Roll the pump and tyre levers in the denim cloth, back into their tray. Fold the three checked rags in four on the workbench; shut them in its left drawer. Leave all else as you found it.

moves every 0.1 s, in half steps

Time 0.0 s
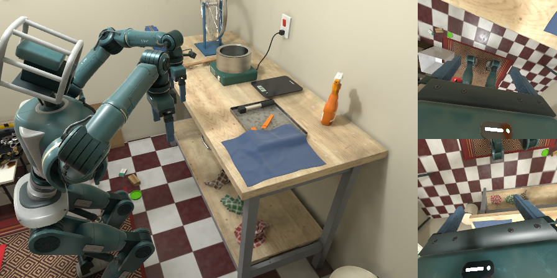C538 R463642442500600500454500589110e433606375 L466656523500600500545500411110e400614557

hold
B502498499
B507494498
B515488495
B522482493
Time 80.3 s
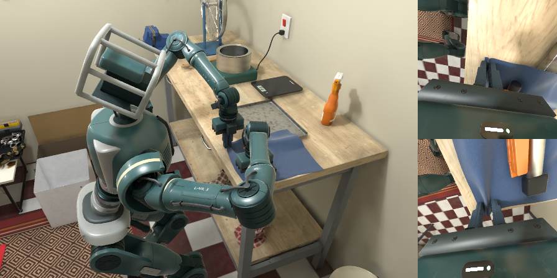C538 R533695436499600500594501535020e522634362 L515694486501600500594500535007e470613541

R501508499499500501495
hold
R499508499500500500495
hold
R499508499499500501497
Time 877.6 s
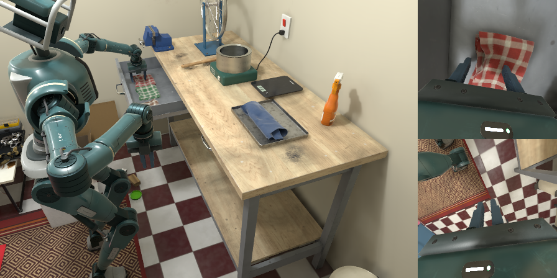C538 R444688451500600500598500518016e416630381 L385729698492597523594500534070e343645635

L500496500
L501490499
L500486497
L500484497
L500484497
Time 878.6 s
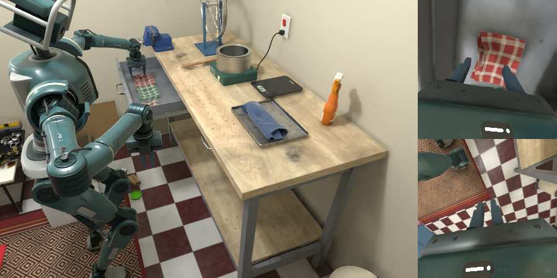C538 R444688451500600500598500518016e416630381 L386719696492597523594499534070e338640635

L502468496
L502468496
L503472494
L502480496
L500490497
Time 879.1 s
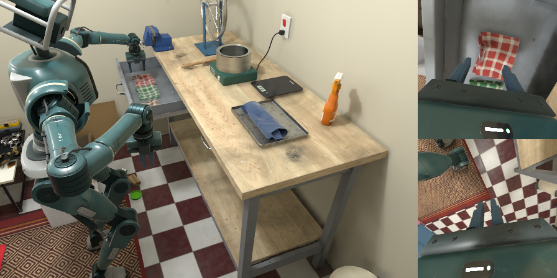C538 R444688451500600500598500518016e416630381 L386711695492597523594499534070e335638635

L500496500
hold
L500500500
hold
L500498500500500500470
L499494496500496500500
L497486489500492500500
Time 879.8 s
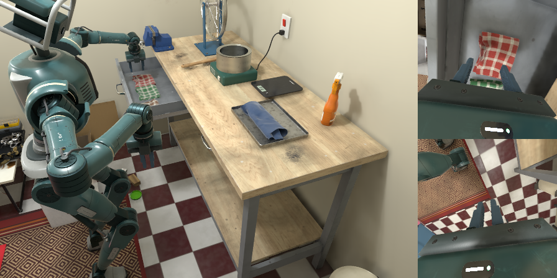C538 R444688451500600500598500518016e416630381 L386710695492597523593500536056e334637635

L495474480500484497500
L493462473499476496500
L489458466497470494500
L487460460496468496500
L482468461496466496500
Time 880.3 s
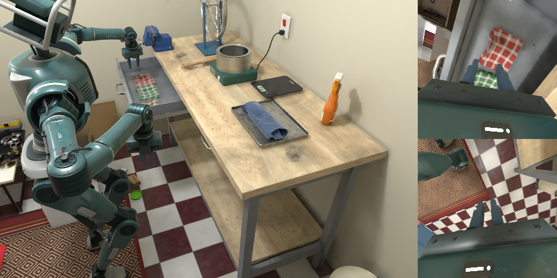C538 R444688451500600500598500518016e416630381 L384700686491598519583497556040e327634634

L481478466497466494500
L479488467497466494500
L479492470496468496500
L478494468496468496500
L477496467497468494500
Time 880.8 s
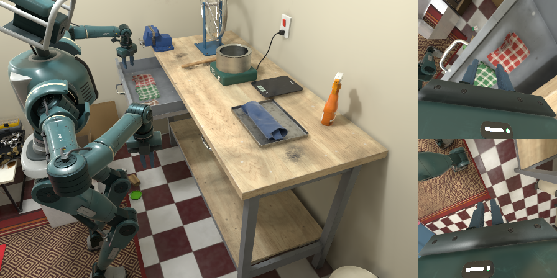C538 R444688451500600500598500518016e416630381 L379696678490599514563495578040e319631632

L475498468497468494500
L475500468496468496500e468496489
L474500467496466496500e466498488
L475500468497466494500e466496485
L475502468497466494500
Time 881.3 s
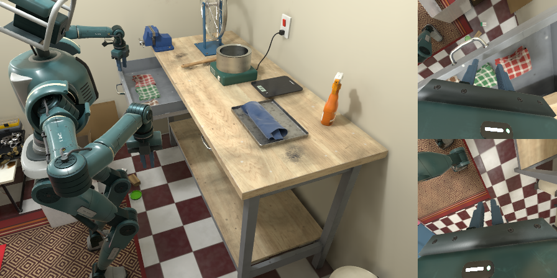C538 R444687451500600500598500518016e416630381 L372696669492599509535495594040e310629628

L475504468496468496500
L472506468497468497500
L471510470499468496500
L470514468497468494500
L467518468497466494500
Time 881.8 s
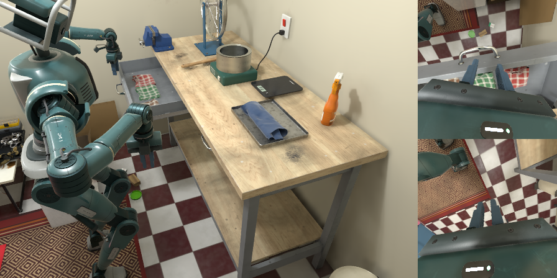C538 R444688451500600500598500518016e416630381 L363698660495600504501496600040e301627623

L467522471497466494500e467498477
L467524471497468494500
L471522473497472494500
L472520477496474496500
L479514484497480497500
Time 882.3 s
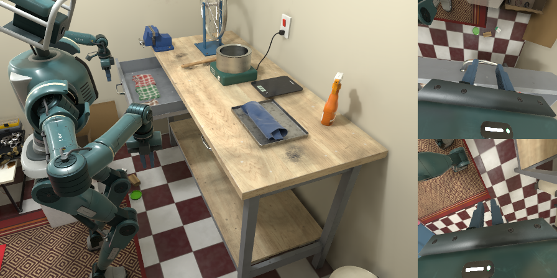C538 R444688451500600500598500518016e416630381 L354704652500600500471499596040e292625617

L487508490499488499500
L494504494500494500500
hold
hold
hold
L501504501
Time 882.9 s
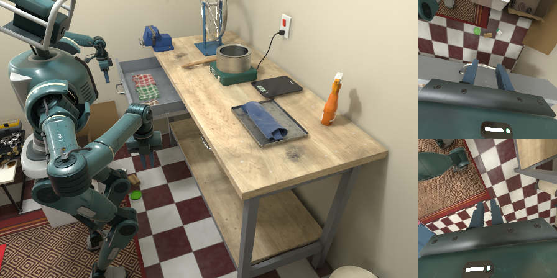C538 R444688451500600500598500518016e416630381 L353705651500600500466500594040e291624616

L501510501
L501522499
L503530497
L504536499
L503538500
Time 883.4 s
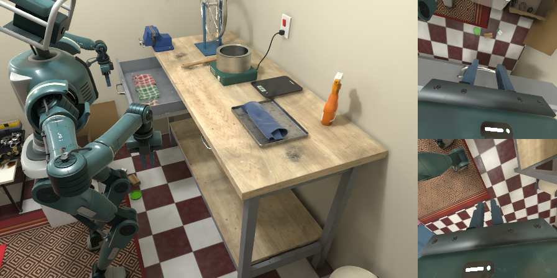C538 R444688451500600500598500518016e416630381 L353712651500600500466500594040e293625618

L503540500
L503540500
L506538500
L508534500e514512512
L511524500501500499500
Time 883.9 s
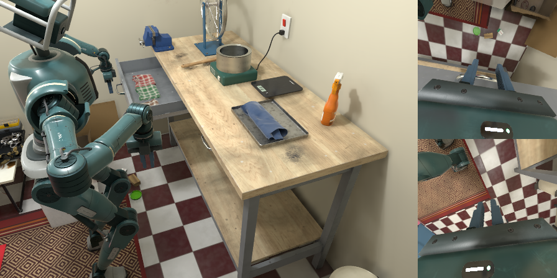C538 R444688451500600500598500518016e416630381 L355723651500600500466500594040e298627622

L514512506
L515506507500500497500
L517504506
L520500506501500499500
L525500509502500496500
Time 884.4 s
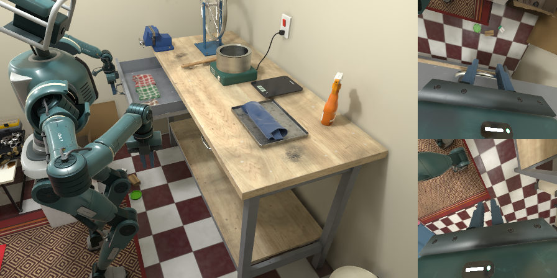C538 R444688451500600500598500518016e416630381 L358725652501600500466500594040e301628624

L539500515503502492500
L548500518503502492500
L551500518503500492500
L549500517504500490500
L549500517504502490500
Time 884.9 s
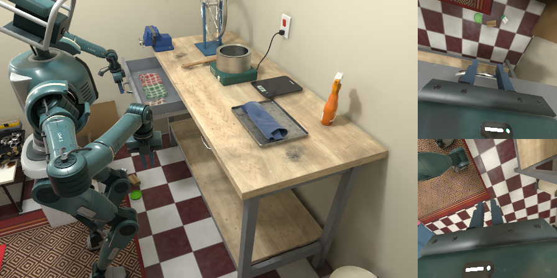C538 R444688451500600500598500518016e416630381 L369725656508600503465500594040e307630627

L551498518504502490500
L551498518503500492500
L549498517503500492500
L549498517503502489500
L549498517503502489500
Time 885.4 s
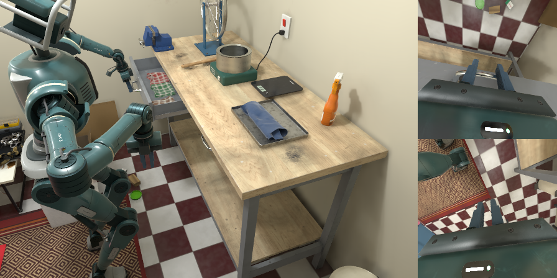C538 R444688451500600500598500518016e416630381 L382725661516599506466500594040e314632630

L549498517504500490500
L552498517504500490500
L552498517504500490500
L549498517504502490500
L549498517504502490500
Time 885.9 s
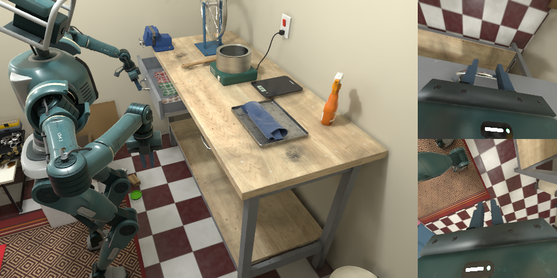C538 R444688451500600500598500518016e416630381 L394725665524597509466500594040e321634633

L551498515504500490500
L552498517503500489500
L551498515503502489500
L549498517504502490500
L549498517504500490500e535502508
